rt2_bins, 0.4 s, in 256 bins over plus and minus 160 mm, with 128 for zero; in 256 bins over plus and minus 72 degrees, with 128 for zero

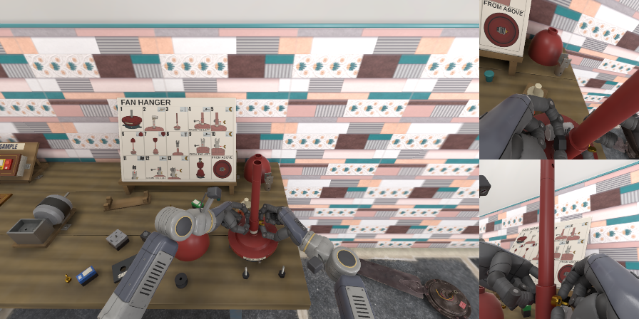R 532 -54 847, 29 85 -44, 72 11 68, 3, tips 17 34 106, 18 59 107, 6 44 74, -10 40 66, -21 39 59. L 527 -28 846, -9 -82 -57, -98 -4 21, 5, tips 16 -32 107, 24 -59 108, 6 -45 63, -10 -43 56, -22 -41 51. Base. Head 0 36. Camera 121 0 1378, 81 0 -59, 0 -100 0

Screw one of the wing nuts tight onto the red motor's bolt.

0 128 128 128 128 129 127 255 128 129 128 128 127 128 128 128 125 128 128 125 129 129 125 128 128 128 128 128 128 255 128 128 128 128 128 128 128 128 128 128 128 128 128 128 128 128 128 128 128 128
